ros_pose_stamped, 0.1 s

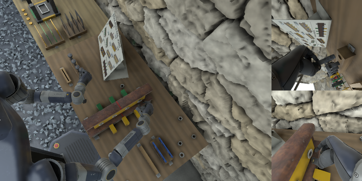R 655 -54 90, -1 70 -71, 100 0 -1, 10, tips 15 29 124, 16 65 125, 6 44 74, -10 40 66, -22 39 60. L 421 349 128, -1 94 -34, -100 -1 0, 2, tips 15 -36 124, 16 -61 126, 6 -44 63, -10 -42 56, -22 -42 51. Base. Camera 321 -341 1286, 27 30 -91, 83 -55 7
right_pose: {position: {x: 0.6547, y: -0.0543, z: 0.0899}, orientation: {x: -0.654, y: -0.653, z: -0.267, w: 0.272}}
right_gripper: {position: 0.0104}
right_thumb: {thumb_x: 0.0146, thumb_y: 0.0286, thumb_z: 0.1245}
right_index: {index_x: 0.0155, index_y: 0.0645, index_z: 0.1255}
right_middle: {middle_x: 0.0061, middle_y: 0.0437, middle_z: 0.0742}
right_ring: {ring_x: -0.0100, ring_y: 0.0404, ring_z: 0.0661}
right_little: {little_x: -0.0217, little_y: 0.0393, little_z: 0.0596}
left_pose: {position: {x: 0.4207, y: 0.3490, z: 0.1276}, orientation: {x: -0.581, y: 0.576, z: 0.409, w: 0.403}}
left_gripper: {position: 0.0017}
left_thumb: {thumb_x: 0.0151, thumb_y: -0.0363, thumb_z: 0.1236}
left_index: {index_x: 0.0156, index_y: -0.0615, index_z: 0.1255}
left_middle: {middle_x: 0.0064, middle_y: -0.0444, middle_z: 0.0634}
left_ring: {ring_x: -0.0103, ring_y: -0.0418, ring_z: 0.0562}
left_little: {little_x: -0.0219, little_y: -0.0418, little_z: 0.0508}
base: {forward: 0.0000, left: 0.0000, turn_left: 0.000}

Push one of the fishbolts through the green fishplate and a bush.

right_pose: {position: {x: 0.6550, y: -0.0547, z: 0.0897}, orientation: {x: -0.654, y: -0.653, z: -0.267, w: 0.272}}
right_gripper: {position: 0.0105}
right_thumb: {thumb_x: 0.0147, thumb_y: 0.0285, thumb_z: 0.1243}
right_index: {index_x: 0.0153, index_y: 0.0650, index_z: 0.1255}
right_middle: {middle_x: 0.0060, middle_y: 0.0436, middle_z: 0.0742}
right_ring: {ring_x: -0.0102, ring_y: 0.0402, ring_z: 0.0655}
right_little: {little_x: -0.0215, little_y: 0.0393, little_z: 0.0597}
left_pose: {position: {x: 0.4249, y: 0.3444, z: 0.1340}, orientation: {x: -0.584, y: 0.578, z: 0.405, w: 0.401}}
left_gripper: {position: 0.0000}
left_thumb: {thumb_x: 0.0212, thumb_y: -0.0746, thumb_z: 0.1015}
left_index: {index_x: 0.0249, index_y: -0.0195, index_z: 0.0996}
left_middle: {middle_x: 0.0064, middle_y: -0.0449, middle_z: 0.0631}
left_ring: {ring_x: -0.0100, ring_y: -0.0414, ring_z: 0.0566}
left_little: {little_x: -0.0216, little_y: -0.0421, little_z: 0.0503}
base: {forward: 0.0001, left: 0.0001, turn_left: 0.000}
